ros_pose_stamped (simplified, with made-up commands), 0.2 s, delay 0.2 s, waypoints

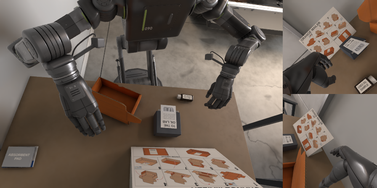R 449 -315 1115, 7 2 -100, 95 30 7, 96, tips 15 -12 123, 21 104 125, 4 106 125, -13 107 122, -27 101 104. L 434 175 952, 9 -5 -99, -88 47 -10, 32, tips 15 -23 124, 21 -70 126, 4 -71 125, -12 -71 122, -27 -74 110. Base. Camera 608 -250 1570, -38 18 -90, 23 97 10
right_pose: {position: {x: 0.4486, y: -0.3155, z: 1.1148}, orientation: {x: 0.593, y: 0.805, z: 0.030, w: 0.021}}
right_gripper: {position: 0.0960}
right_thumb: {thumb_x: 0.0153, thumb_y: -0.0123, thumb_z: 0.1230}
right_index: {index_x: 0.0208, index_y: 0.1043, index_z: 0.1247}
right_middle: {middle_x: 0.0040, middle_y: 0.1064, middle_z: 0.1254}
right_ring: {ring_x: -0.0129, ring_y: 0.1069, ring_z: 0.1216}
right_little: {little_x: -0.0270, little_y: 0.1013, little_z: 0.1038}
left_pose: {position: {x: 0.4336, y: 0.1749, z: 0.9522}, orientation: {x: -0.515, y: 0.856, z: -0.045, w: 0.026}}
left_gripper: {position: 0.0321}
left_thumb: {thumb_x: 0.0154, thumb_y: -0.0234, thumb_z: 0.1239}
left_index: {index_x: 0.0209, index_y: -0.0702, index_z: 0.1255}
left_middle: {middle_x: 0.0042, middle_y: -0.0707, middle_z: 0.1252}
left_ring: {ring_x: -0.0124, ring_y: -0.0712, ring_z: 0.1218}
left_little: {little_x: -0.0271, little_y: -0.0735, little_z: 0.1096}
base: {forward: 0.0000, left: 0.0000, turn_left: 0.000}

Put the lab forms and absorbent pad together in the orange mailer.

right_pose: {position: {x: 0.4584, y: -0.4177, z: 1.0937}, orientation: {x: 0.650, y: 0.759, z: 0.018, w: 0.017}}
right_thumb: {thumb_x: 0.0154, thumb_y: -0.0123, thumb_z: 0.1231}
right_index: {index_x: 0.0208, index_y: 0.1063, index_z: 0.1244}
right_middle: {middle_x: 0.0040, middle_y: 0.1067, middle_z: 0.1253}
right_ring: {ring_x: -0.0128, ring_y: 0.1071, ring_z: 0.1215}
right_little: {little_x: -0.0285, little_y: 0.1043, little_z: 0.1021}
left_pose: {position: {x: 0.4333, y: 0.1754, z: 0.9523}, orientation: {x: -0.514, y: 0.856, z: -0.044, w: 0.027}}
left_gripper: {position: 0.0323}
left_thumb: {thumb_x: 0.0153, thumb_y: -0.0232, thumb_z: 0.1239}
left_index: {index_x: 0.0210, index_y: -0.0701, index_z: 0.1255}
left_middle: {middle_x: 0.0042, middle_y: -0.0715, middle_z: 0.1252}
left_ring: {ring_x: -0.0124, ring_y: -0.0716, ring_z: 0.1218}
left_little: {little_x: -0.0271, little_y: -0.0739, little_z: 0.1097}
base: {forward: -0.0003, left: 0.0001, turn_left: 0.000}
